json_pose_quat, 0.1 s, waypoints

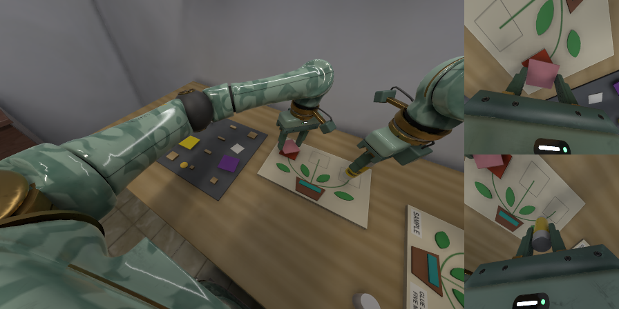R 569 -106 110, 13 7 -99, 76 -64 6, 29. L 622 71 43, 0 0 -100, -70 71 0, 55. Base. Head 32 49. Camera 205 41 414, 56 35 -75, 52 -85 0
{"right": {"position": [0.569, -0.106, 0.110], "rotation": [0.001, -0.903, -0.423, -0.074], "gripper": 0.029}, "left": {"position": [0.622, 0.071, 0.043], "rotation": [0.000, 0.381, -0.925, 0.001], "gripper": 0.055}, "base": [0.000, 0.000, 0.000], "head": [0.551, 0.850]}

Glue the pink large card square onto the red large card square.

{"right": {"rotation": [-0.001, -0.902, -0.426, -0.071], "gripper": 0.019}, "left": {"position": [0.622, 0.063, 0.037], "rotation": [0.001, 0.374, -0.928, 0.001], "gripper": 0.052}, "head": [0.544, 0.849]}
